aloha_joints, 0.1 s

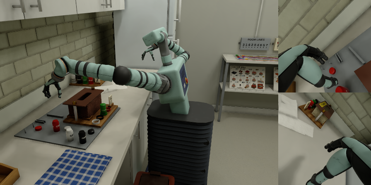R joints -30 83 88 134 137 -111 70, 326 -392 193, 0 0 -100, 100 0 0, 81, tips 13 -10 103, 18 89 104, 3 90 105. L joints 133 94 -114 70 130 -70 27, 601 515 190, -1 -5 -100, -99 -14 2, 48, tips 12 -9 105, 20 -70 105, 5 -69 106. Torso joints 146. Base. Camera -150 1392 640, 28 -88 -38, -95 -30 -1
[2.315, 1.635, -1.998, 1.221, 2.260, -1.229, 0.470, 0.59, 0.012, -0.009, 0.105, 0.020, -0.070, 0.105, 0.005, -0.069, 0.106, -0.524, 1.445, 1.533, 2.330, 2.390, -1.945, 1.217, 1.00, 0.013, -0.010, 0.103, 0.018, 0.089, 0.104, 0.003, 0.090, 0.105, 0.146, 0.000, 0.000, 0.000]

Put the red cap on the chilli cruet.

[2.200, 1.464, -1.990, 0.920, 2.302, -1.205, 0.461, 0.59, 0.013, -0.009, 0.105, 0.020, -0.070, 0.105, 0.005, -0.069, 0.106, -0.524, 1.446, 1.533, 2.329, 2.391, -1.945, 1.217, 1.00, 0.013, -0.010, 0.103, 0.018, 0.089, 0.104, 0.003, 0.090, 0.105, 0.146, 0.000, 0.000, 0.000]
